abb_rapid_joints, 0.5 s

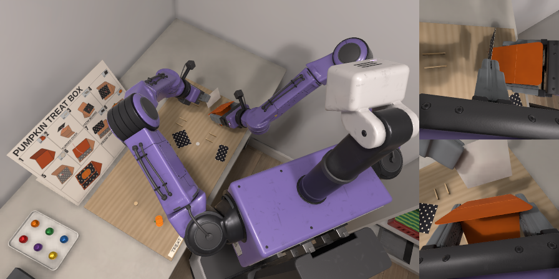R joints 113 15 41 119 5 60 108, 507 -20 93, 72 27 -64, 35 -94 0, 77. L joints 120 17 29 86 31 -45 115, 554 31 144, 0 -71 -71, -89 -33 33, 0. Torso joints 815. Base. Camera -41 332 1074, 40 -24 -88, -37 -92 8
T_ROB_R: MoveAbsJ [113.0,15.4,40.7,119.5,5.2,60.4,107.9], vmax, fine, tool0;
T_ROB_R: g_MoveTo 76.9;
T_ROB_L: MoveAbsJ [119.7,16.9,29.0,86.3,30.8,-45.0,115.3], vmax, fine, tool0;
T_ROB_L: g_MoveTo 0.0;
Set_torso [814.7];
Set_base [0.0,0.0,0.0];

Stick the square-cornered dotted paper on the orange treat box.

T_ROB_R: g_MoveTo 70.9;
T_ROB_L: MoveAbsJ [117.9,17.5,29.7,88.3,32.8,-46.6,117.2], vmax, fine, tool0;
Set_base [0.1,0.0,0.0];
